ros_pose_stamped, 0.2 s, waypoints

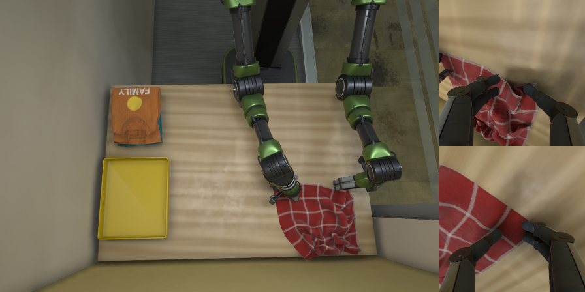R 746 -48 20, 8 7 -99, -69 -72 -10, 33, tips 0 -25 146, 12 25 147, -12 25 147. L 737 181 28, 13 -41 -90, 4 91 -41, 39, tips 0 28 145, 12 -27 147, -12 -27 147. Base. Camera 807 -305 1093, -22 2 -97, 3 100 1
right_pose: {position: {x: 0.7463, y: -0.0484, z: 0.0197}, orientation: {x: -0.926, y: 0.373, z: -0.022, w: 0.046}}
right_gripper: {position: 0.0331}
right_thumb: {thumb_x: 0.0000, thumb_y: -0.0251, thumb_z: 0.1456}
right_index: {index_x: 0.0115, index_y: 0.0251, index_z: 0.1467}
right_middle: {middle_x: -0.0115, middle_y: 0.0252, middle_z: 0.1468}
left_pose: {position: {x: 0.7369, y: 0.1812, z: 0.0281}, orientation: {x: 0.008, y: 0.975, z: -0.209, w: 0.069}}
left_gripper: {position: 0.0386}
left_thumb: {thumb_x: 0.0000, thumb_y: 0.0283, thumb_z: 0.1453}
left_index: {index_x: 0.0115, index_y: -0.0274, index_z: 0.1467}
left_middle: {middle_x: -0.0115, middle_y: -0.0275, middle_z: 0.1470}
base: {forward: 0.0000, left: 0.0000, turn_left: 0.000}

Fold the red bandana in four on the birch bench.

right_pose: {position: {x: 0.7459, y: -0.0491, z: 0.0137}, orientation: {x: -0.927, y: 0.372, z: -0.022, w: 0.047}}
right_gripper: {position: 0.0364}
right_thumb: {thumb_x: 0.0000, thumb_y: -0.0252, thumb_z: 0.1455}
right_index: {index_x: 0.0115, index_y: 0.0287, index_z: 0.1477}
right_middle: {middle_x: -0.0115, middle_y: 0.0282, middle_z: 0.1478}
left_pose: {position: {x: 0.7366, y: 0.1806, z: 0.0240}, orientation: {x: 0.007, y: 0.975, z: -0.210, w: 0.067}}
left_gripper: {position: 0.0416}
left_thumb: {thumb_x: 0.0000, thumb_y: 0.0311, thumb_z: 0.1460}
left_index: {index_x: 0.0115, index_y: -0.0271, index_z: 0.1466}
left_middle: {middle_x: -0.0115, middle_y: -0.0276, middle_z: 0.1469}
base: {forward: 0.0000, left: -0.0001, turn_left: 0.000}
